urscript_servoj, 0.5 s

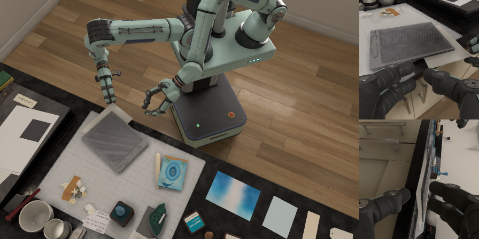R joints 83 47 -34 113 -40 -141 56, 174 -658 911, 98 -4 -17, 17 -1 99, 28, tips 0 -25 177, 15 25 178, -15 25 178. L joints -90 69 -32 101 128 41 -46, 314 -504 981, 15 -83 -54, -98 -21 6, 12, tips 0 18 177, 15 -17 178, -15 -16 178. Torso joints 533. Camera 961 -616 2149, -42 18 -89, 34 94 3
servoj([1.4502, 0.8245, -0.5972, 1.9648, -0.6985, -2.4553, 0.9699]) # right
rq_move(208) # right
set_thumb([0.000, -0.025, 0.177]) # right
set_index([0.015, 0.025, 0.178]) # right
set_middle([-0.015, 0.025, 0.178]) # right
servoj([-1.5651, 1.2075, -0.5639, 1.7603, 2.2272, 0.7168, -0.8054]) # left
rq_move(235) # left
set_thumb([0.000, 0.018, 0.177]) # left
set_index([0.015, -0.017, 0.178]) # left
set_middle([-0.015, -0.016, 0.178]) # left
set_torso([0.533])

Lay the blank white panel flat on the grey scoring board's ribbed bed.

servoj([1.3994, 0.8261, -0.5940, 1.9797, -0.6841, -2.4115, 0.9439]) # right
rq_move(219) # right
set_thumb([0.000, -0.020, 0.176]) # right
set_index([0.015, 0.022, 0.178]) # right
set_middle([-0.015, 0.022, 0.178]) # right
servoj([-1.5302, 1.3596, -0.5059, 1.4969, 2.2264, 0.6695, -0.7499]) # left
set_index([0.015, -0.016, 0.178]) # left
